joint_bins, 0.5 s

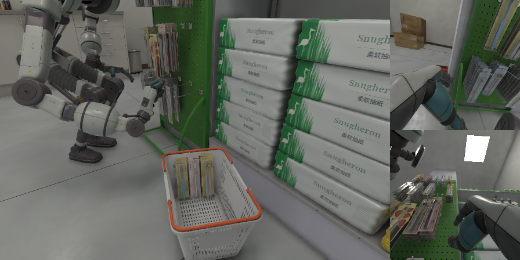R joints 37 32 -19 86 -4 74 64, 597 -176 544, 31 94 12, 19 -18 97, 16, tips 21 32 153, 23 84 155, 8 55 93. L joints -34 47 -27 132 95 65 -6, 158 269 437, 61 -32 -72, -50 -86 -5, 119, tips 21 14 152, 30 -130 154, 6 -130 154. Torso joints 179. Camera 967 -1246 865, -17 88 -45, 98 19 0

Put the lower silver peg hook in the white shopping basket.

130 132 128 137 132 125 124 35 128 128 128 128 128 128 128 128 128 126 122 135 128 119 123 132 255 128 128 128 128 128 128 128 128 128 93
